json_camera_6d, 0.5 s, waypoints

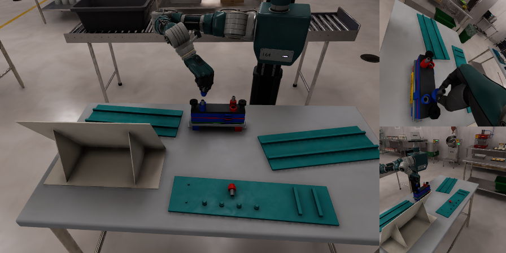R 55 -151 1020, 3 75 66, 81 37 -46, 0, tips 15 37 124, 16 60 125, 7 45 62, -11 43 56, -22 42 51. Base. Camera 751, -4 -75 -66
{"arm": {"position": [0.055, -0.151, 1.020], "rotation": [0.590, -0.547, 0.594, 0.807, 0.371, -0.460], "gripper": 0.000, "thumb": [0.015, 0.037, 0.124], "index": [0.016, 0.060, 0.125], "middle": [0.007, 0.045, 0.062], "ring": [-0.011, 0.043, 0.056], "little": [-0.022, 0.042, 0.051]}, "base": [0.000, 0.000, 0.000]}

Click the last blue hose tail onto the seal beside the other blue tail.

{"arm": {"position": [0.053, -0.131, 1.045], "rotation": [0.578, -0.560, 0.594, 0.815, 0.367, -0.448], "gripper": 0.000, "thumb": [0.017, 0.062, 0.114], "index": [0.021, 0.033, 0.113], "middle": [0.007, 0.045, 0.063], "ring": [-0.011, 0.042, 0.056], "little": [-0.021, 0.041, 0.051]}, "base": [0.000, 0.000, 0.000]}
